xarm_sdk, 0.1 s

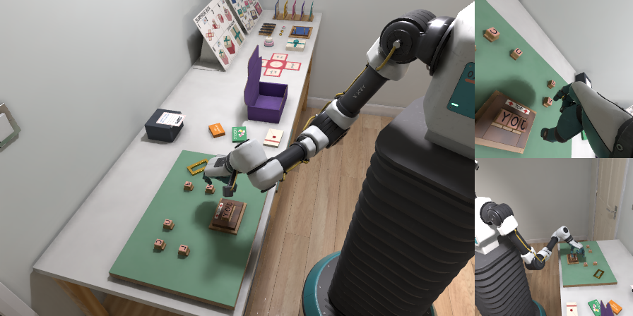R 366 -470 101, -21 -11 -97, 38 -93 3, 43, tips 15 7 125, 15 87 126, 6 43 73, -10 40 64, -22 39 59. Base. Camera 778 72 847, -49 -54 -68, -72 70 -4
arm.set_servo_cartesian([366.1, -470.3, 101.4, 178.5, 13.9, 21.9])
arm.set_gripper_position(384)
arm.move_thumb(14.8, 6.8, 124.6)
arm.move_index(15.5, 87.3, 125.8)
arm.move_middle(5.8, 43.1, 73.4)
arm.move_ring(-10.2, 40.1, 63.7)
arm.move_little(-21.5, 39.3, 58.9)
base.move(0.0, 0.0, 0.0)

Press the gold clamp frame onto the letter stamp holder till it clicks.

arm.set_servo_cartesian([351.5, -523.0, 114.9, 178.8, 4.1, 12.1])
arm.set_gripper_position(386)
arm.move_thumb(14.7, 7.0, 124.6)
arm.move_index(15.5, 87.5, 125.8)
arm.move_middle(5.7, 43.1, 73.6)
arm.move_ring(-10.2, 40.2, 64.9)
arm.move_little(-21.3, 39.3, 59.6)
